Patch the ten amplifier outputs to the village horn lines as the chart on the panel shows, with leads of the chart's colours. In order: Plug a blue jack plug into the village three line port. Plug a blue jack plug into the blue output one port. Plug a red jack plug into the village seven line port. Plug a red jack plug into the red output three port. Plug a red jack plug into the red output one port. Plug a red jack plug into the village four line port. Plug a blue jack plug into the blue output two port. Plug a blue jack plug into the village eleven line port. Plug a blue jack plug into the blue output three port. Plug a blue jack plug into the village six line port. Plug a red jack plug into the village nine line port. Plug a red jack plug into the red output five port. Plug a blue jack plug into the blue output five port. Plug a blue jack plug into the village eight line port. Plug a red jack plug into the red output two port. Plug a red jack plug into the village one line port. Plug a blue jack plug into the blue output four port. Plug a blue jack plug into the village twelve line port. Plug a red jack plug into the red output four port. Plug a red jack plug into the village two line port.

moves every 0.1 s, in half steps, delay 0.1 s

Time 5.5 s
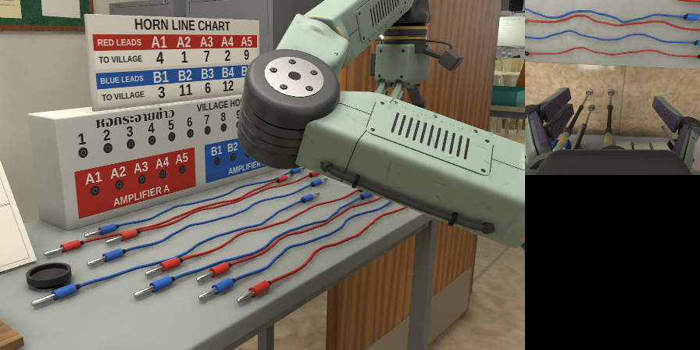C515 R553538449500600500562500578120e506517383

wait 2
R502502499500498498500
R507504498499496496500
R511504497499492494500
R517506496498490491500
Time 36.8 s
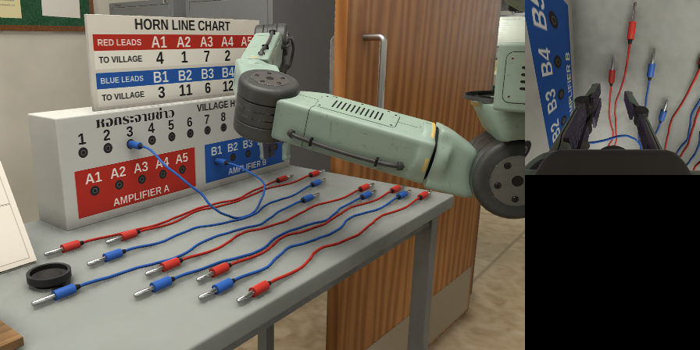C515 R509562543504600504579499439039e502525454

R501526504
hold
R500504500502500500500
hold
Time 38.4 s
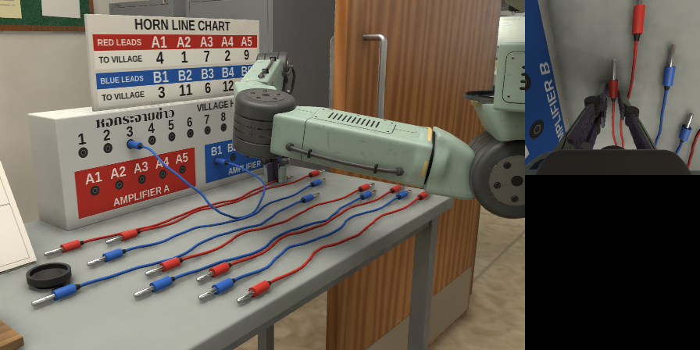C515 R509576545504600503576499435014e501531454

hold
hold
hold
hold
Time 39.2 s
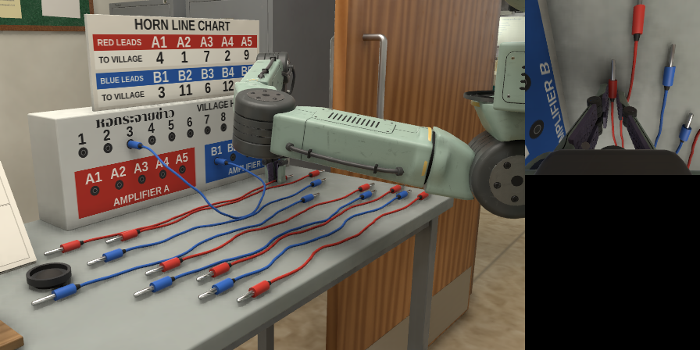C515 R509576545504600503576499435012e501531454

R490438481502484500500
R490438473500472500500
R489444470500464500500e500464473
R488450472500460500500e502462476
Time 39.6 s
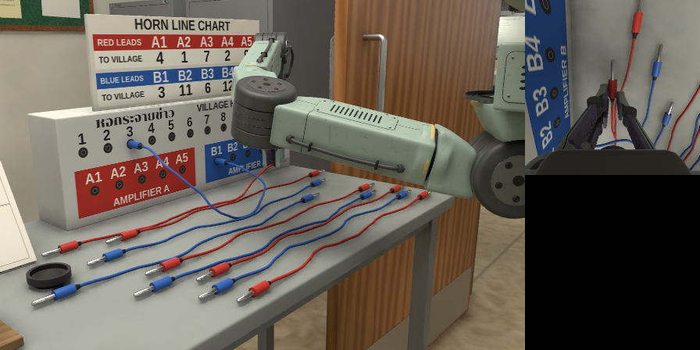C515 R508566542503600505582500443012e501527451

R488458474498460500500
R486462474498462500500
R485466476500464500500
R483468475500462500500
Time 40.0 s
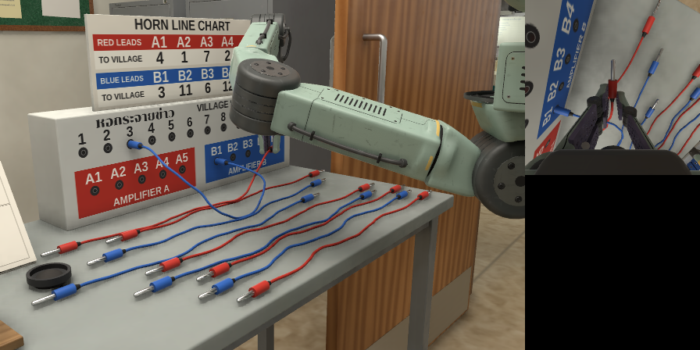C515 R505556536502600505595500468012e501520446

R483470475500462500500
R483472477500462500500e503476478
R482474479500462500500e504478476
R480476479500460500500e505478481
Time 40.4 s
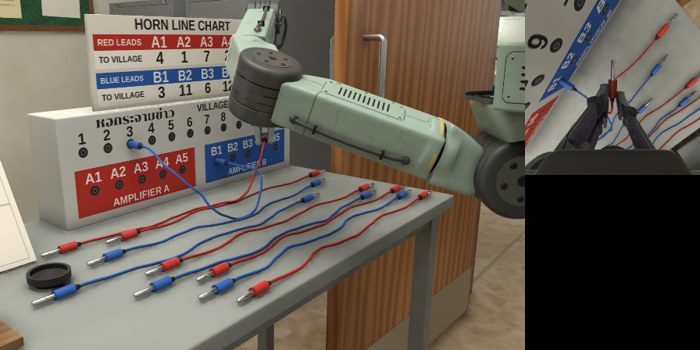C515 R502549531500600506600500498012e501516442

R480478479500462500500e503484480
R480478479500462500500e504482483
R480480481500462500500e504480483
R480482481498462500500
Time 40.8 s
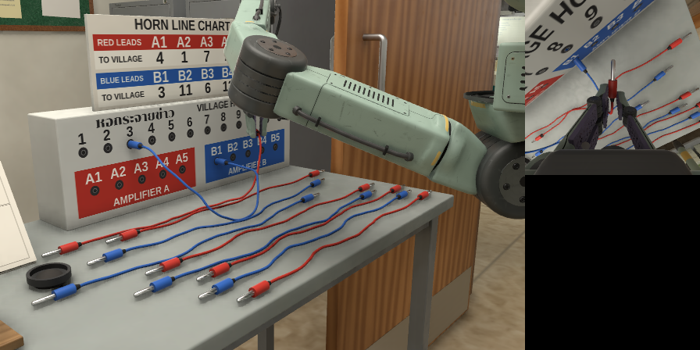C515 R497545526498600506597500526012e502512437

R478482480498462500500
R478484482500462500500
R475486484500462500500
R475488484500462500500e505486487
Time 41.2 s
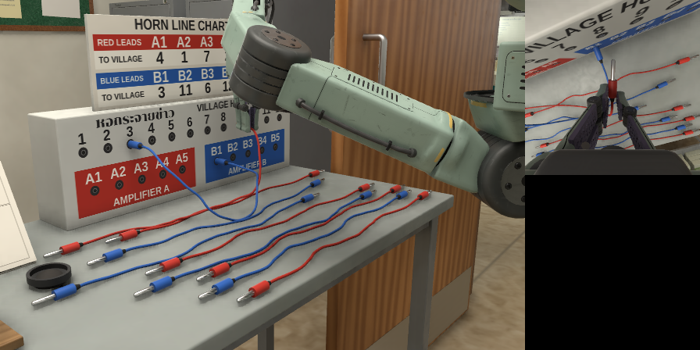C515 R494541523497600505588500548012e503509435

R475492486500462500500e507484487
R474496488500464500500
R475508494500470500500
R475520500500478500500
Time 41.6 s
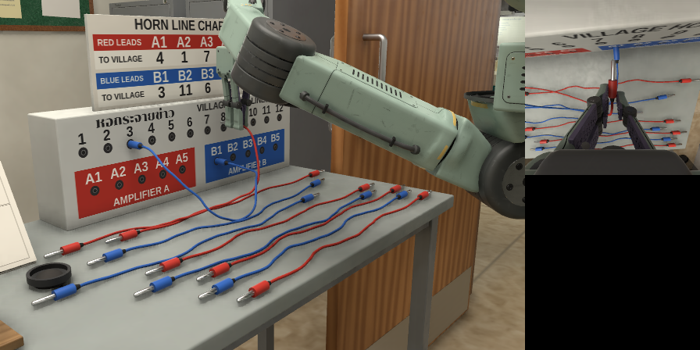C515 R488540520496600504570500572012e504507433

R480526505
R488520507500496500500
R495512505
hold
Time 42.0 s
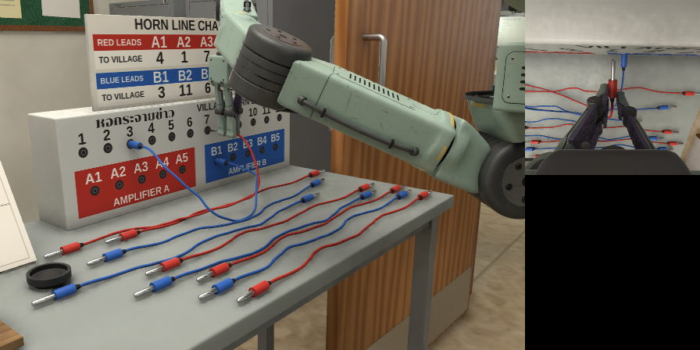C515 R484544521496600503564500577012e503509433

hold
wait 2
R493498504
R485496511500498500500
R482498516503498503500
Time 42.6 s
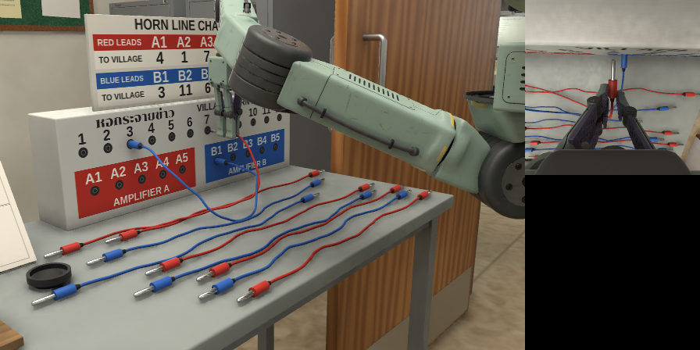C515 R484544521496600504564500577012e503509434

R481500518506500508500
R481500518506500510500
R479498520504500507500e504494509
R474498524505500505500
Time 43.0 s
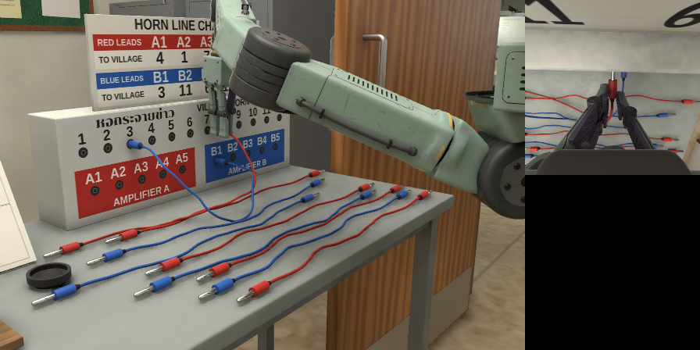C515 R480544524493600506564500577012e503510436

R474498524505500505500
R479500520
hold
hold
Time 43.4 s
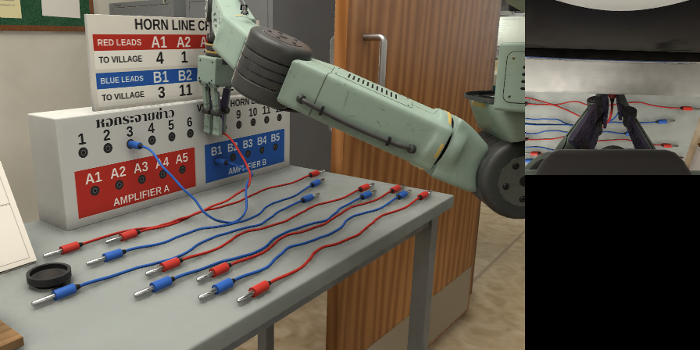C515 R477544527492599506564501577012e503509439

R497498503
R502498500505500503510
R502498499
hold
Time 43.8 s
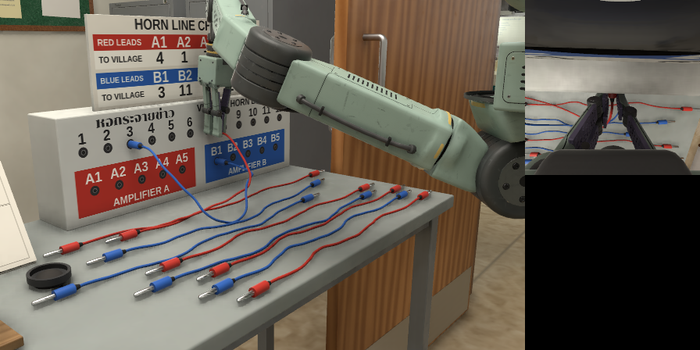C515 R477544527491599507563500577013e503509438

hold
R502498499
R509482490500498500500
R512464474500496500516
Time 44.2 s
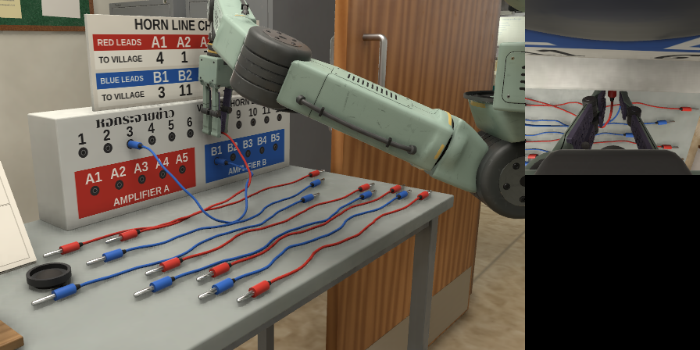C515 R477544527490599508563500577022e503509437

R505464446500484500500e507476454
R492478422499470498500e505478435
R480490413499462498500e505486429
R473496415499462498500e504494433
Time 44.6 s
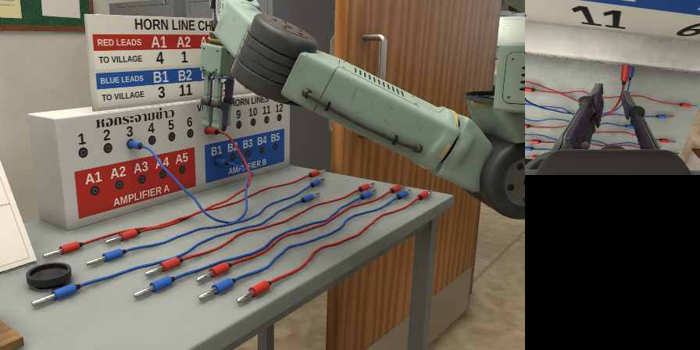C515 R478538517489599507555500584034e504505429

R468500420499462498500e506494442
R463498423499462498500e509492447
R460498429499462498500e508494457
R455500430499462498500e507498461
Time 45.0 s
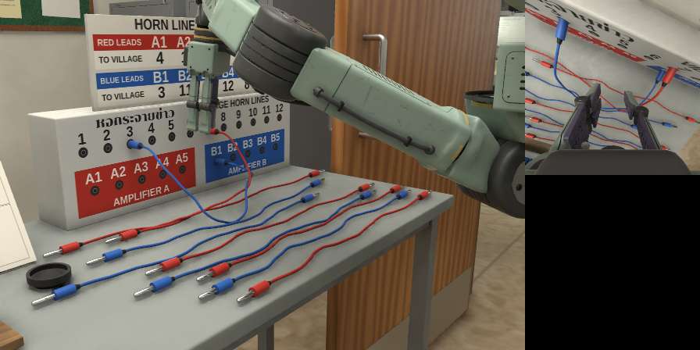C515 R473537502489599504533500594038e506504416

R452500433499462498500e506498466
R452500435499462498500e507498471
R450500436499462498500e506498477
R447500438500462498500e505500481
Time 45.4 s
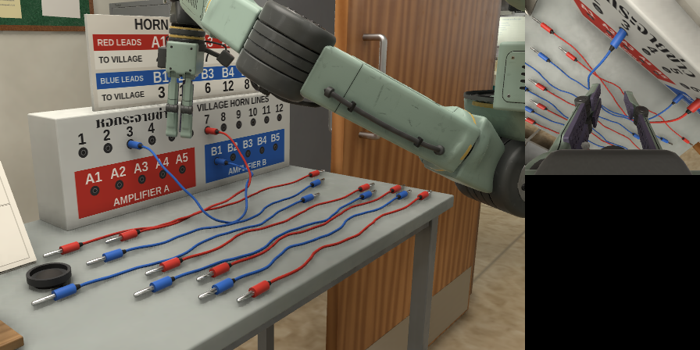C515 R463537486490600501503500600038e507503409

R447502440500462500500e504502483
R447508440500462500500e501504486
R445514439500462498500e499506487
R445520439500462498500
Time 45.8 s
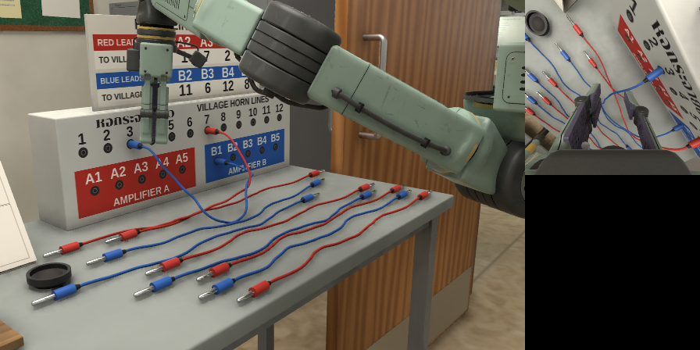C515 R453538475492600499479500598038e508504405

R447528440500462500500
R446538442498462500500
R442548441500462500500
R442558443500462498500e491526494
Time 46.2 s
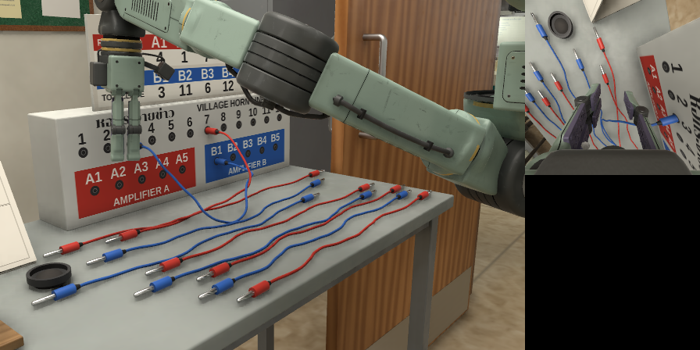C515 R441543461494600497451500587038e507507402

R447568446500464500500
R453574456500468500500
R463572466500476500500
R473562477500484500500
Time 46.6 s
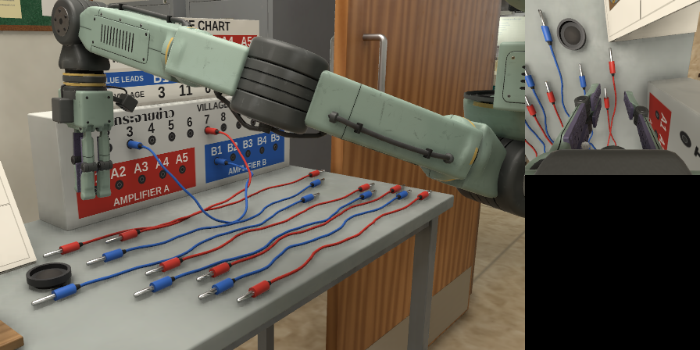C515 R430557450496600496430500572038e504514401

R486544488500492502500
R495528495
R500512498
R500504500
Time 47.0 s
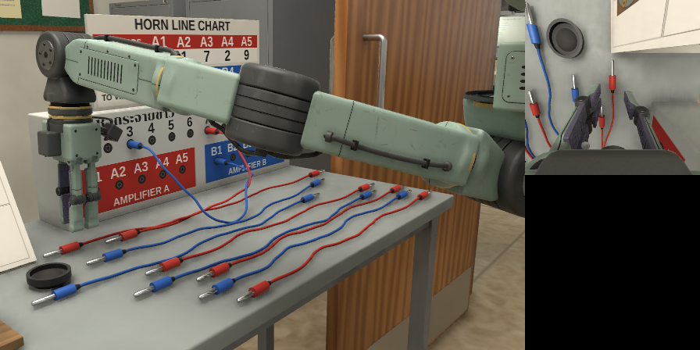C515 R426567446496600495425500566038e503519400

hold
hold
R501516502502498500484e501502494
R503534505502496499500e502508492
R501544502
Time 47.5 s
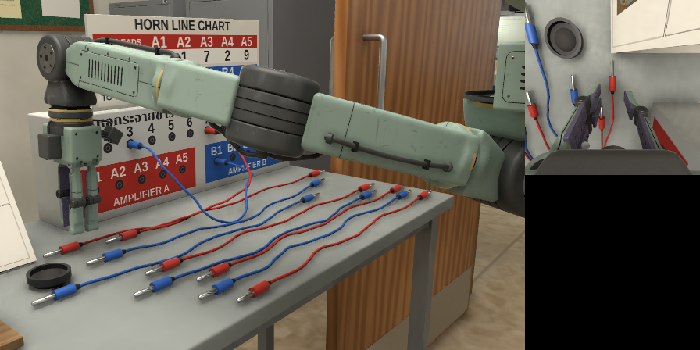C515 R426568447496600496425500566038e503520399

R500540502
R500526500
hold
hold
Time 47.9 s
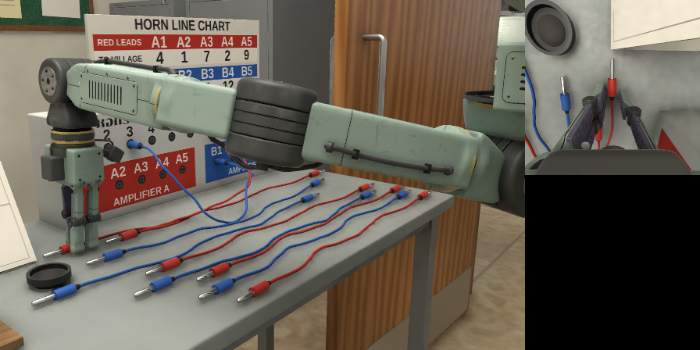C515 R426576447497600496424500565022e502523398

R500500498500500500478
hold
R500500500
hold
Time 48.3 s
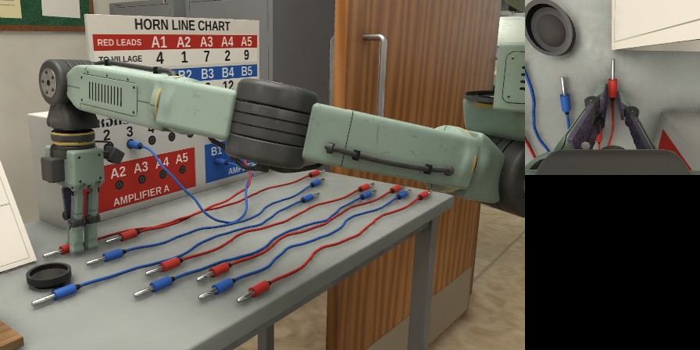C515 R426576447497600496424500565014e502523398

hold
hold
hold
hold
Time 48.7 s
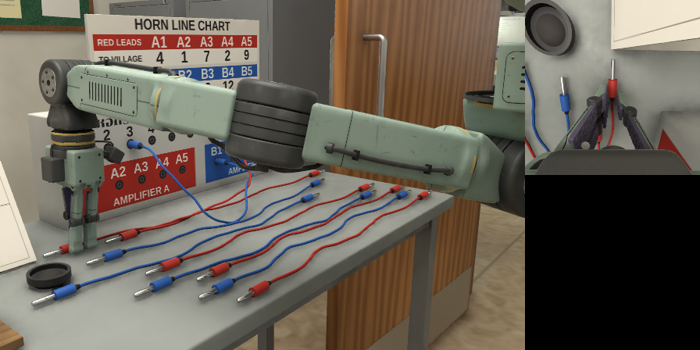C515 R426576447497600496424500565013e502523398

hold
hold
R505476505
R510450511500504500500
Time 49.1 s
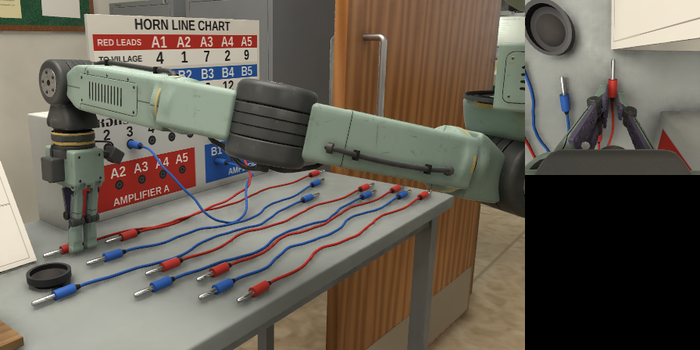C515 R426576447497600496424500565012e502523398

R519420517498514500500
R526406521495522495500e508452527
R533404526493530494500e506448534
R535408533491534494500e507454539
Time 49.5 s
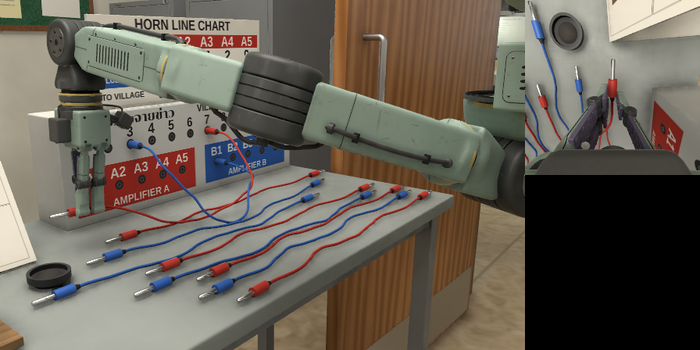C515 R430562450498600495430502571012e504516401

R535422533491536494500e508462537
R535432535491538494500e508466537
R533448533491538494500e507474531
R535458535491538496500e506478528
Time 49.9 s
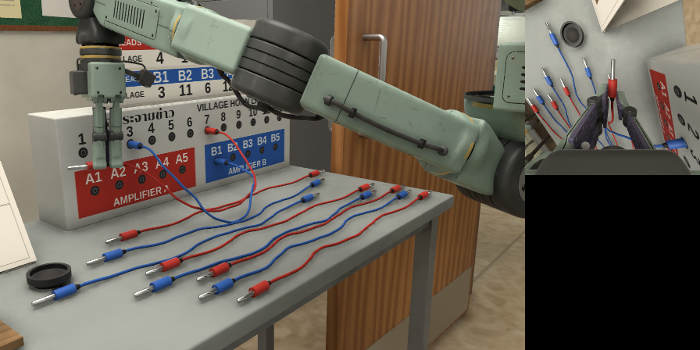C515 R437545457500599490450509586012e505508408

R535470535491538496500e505482524
R533480535490536498500e503486521
R531488534490536498500e502488517
R533494535490536498500e502490517
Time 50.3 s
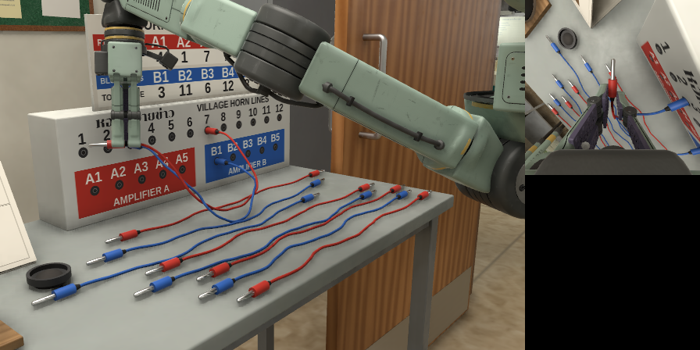C515 R445538465498598483478517596012e506504413

R532498537490538498500e503492515
R530500536490538500500e503492513
R530500538490538500500
R530500536489536502500
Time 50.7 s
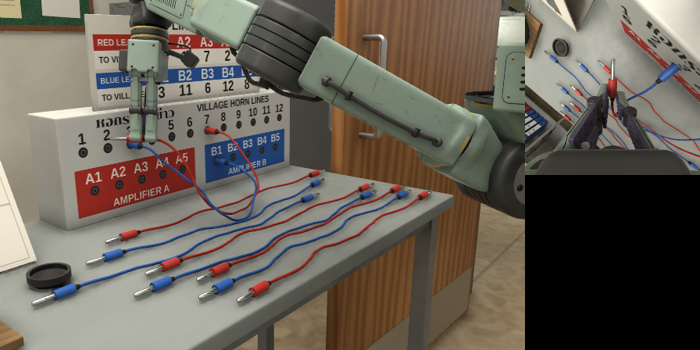C515 R450537471494597477502523597012e507502416

R528502536491536502500
R529504540491538502500
R527506542491538502500
R527508542491538504500e503492515
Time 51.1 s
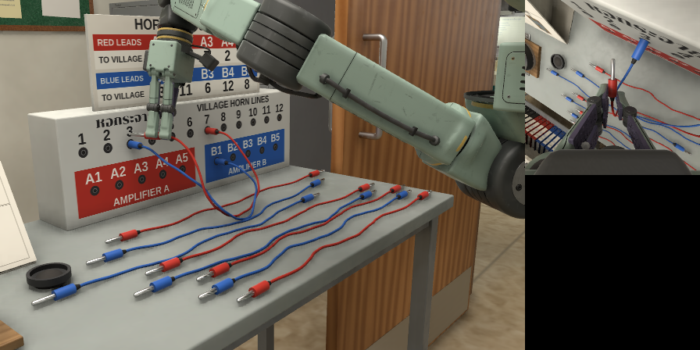C515 R456538479486595473526530592012e507501418

R525510541491536504500e503494515
R523514543493538504500e501496515
R513530538493534504500
R504546528495530505500
